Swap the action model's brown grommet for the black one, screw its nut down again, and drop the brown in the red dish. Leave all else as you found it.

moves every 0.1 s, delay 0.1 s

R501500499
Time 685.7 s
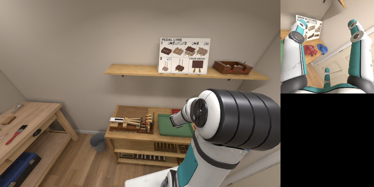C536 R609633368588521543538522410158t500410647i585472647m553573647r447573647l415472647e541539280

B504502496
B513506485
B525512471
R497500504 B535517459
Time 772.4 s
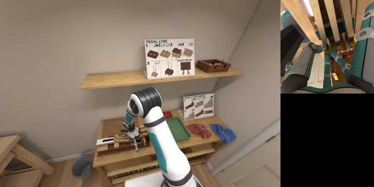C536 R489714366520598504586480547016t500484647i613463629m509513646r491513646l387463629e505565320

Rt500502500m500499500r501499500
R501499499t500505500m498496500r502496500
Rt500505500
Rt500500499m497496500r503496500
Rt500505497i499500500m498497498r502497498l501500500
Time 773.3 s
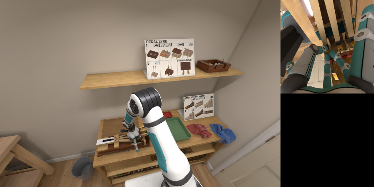C536 R489714366520598504586480546009t500488646i609465633m508510647r493510646l392465634e505565320

Rt500518488i494502505r509487490l504501503
Ri494502504l502500501
hold
R501498500501503500500
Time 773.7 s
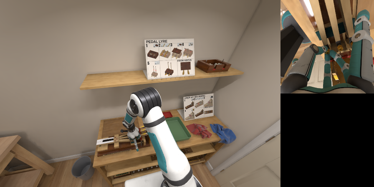C536 R489714366520598504586480546008t500489646i600467640m508511646r493510646l402468641e505565320

R501498500504521501500t500517489i496502503m490485489l497500498
R501498500508540502500i495502503
R501499500510549502500
R501499499510547501500
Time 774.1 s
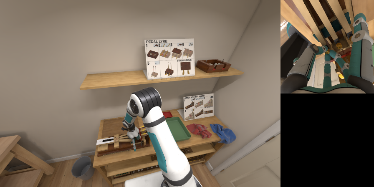C536 R489714366520598504598480508009t500489646i595469643m508510646r494511646l404469643e505565320

R502498498507530501500i498501501m489487489r507484490
hold
Rt500514491i497501501m488491491r503485491
Rt500512493m489493493r502486493
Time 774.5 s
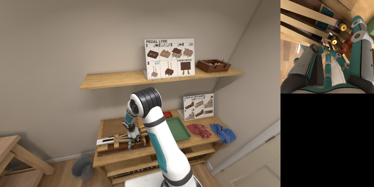C536 R489714366520598504594482472008t500489646i593470644m509508646r496512646l404469643e505565319

Rt500510494m491494494r503490494l497499498
R501499499t500504498i501500500m497498498r501497498l499500499
Rt500500499i502499499m501500500r501501500l499500500
Rr500501500
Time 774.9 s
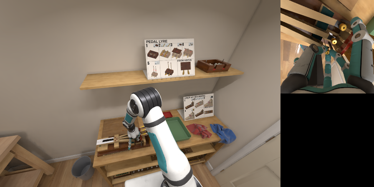C536 R489714366520598504594482472011t500488646i592471644m510509647r495513646l405470644e505565320

Rt500499500m500500499
Rm500501500r499500500
Rt500497500i503499499m501503500r497502500l498499499
Rt500497500m501503500r498502500
hold
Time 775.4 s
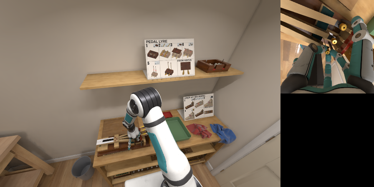C536 R489714366520598504594482472015t500485646i594469643m511511646r493514646l402469642e505565320

Ri509497494m500502500r498500500l493497495
R501496500t500499500i513496491m499502500r498499500l494498495
R500484501499501501500i513496490r498499500l490496492
R498471503499501503500l493498494
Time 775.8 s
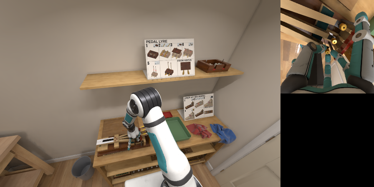C536 R489713366520598504594482472018t500483646i605466636m511513646r491515646l398467639e506563318

R494468506499501509500i504499497r499500500l494498495
R490473509499501514500i503499498l495498495
R489482512503501516500i504499496l494498495
R489489512508502515500i503499497
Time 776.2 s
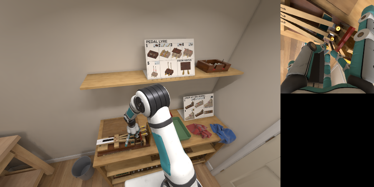C536 R485701370505600503596496471019t500483646i610465632m511514646r490514646l391464632e513557314

R489494511513502513500i504498496
R488496510515503511500i502499497
R488498510516503510500i503499497
R489500511516503510500
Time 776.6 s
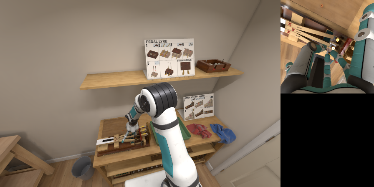C536 R479699375488597522593519469019t500483646i610464631m511514646r490514646l387463629e514554311

R489502511516503510500i504499496
R489503510515502511500
R490503510515502511500i503499497
R490504510515502511500
